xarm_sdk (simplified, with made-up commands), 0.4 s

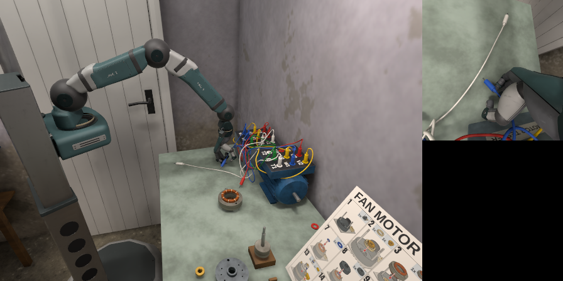R 549 -309 18, 14 -57 -81, -22 78 -59, 11, tips 17 29 106, 18 66 108, 6 44 74. Base. Camera -112 -967 657, 56 67 -49, 75 -66 -3
arm.set_servo_cartesian([549.4, -309.1, 17.5, -143.8, -0.9, -164.9])
arm.set_gripper_position(100)
arm.move_thumb(17.2, 28.6, 106.4)
arm.move_index(17.6, 66.1, 108.2)
arm.move_middle(6.3, 43.6, 74.3)
base.move(0.0, 0.0, 0.0)

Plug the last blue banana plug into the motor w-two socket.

arm.set_servo_cartesian([547.0, -308.6, 19.1, -143.8, -0.9, -164.9])
arm.set_gripper_position(99)
arm.move_thumb(17.4, 27.8, 106.1)
arm.move_index(17.1, 65.4, 107.7)
arm.move_middle(6.3, 43.7, 74.3)
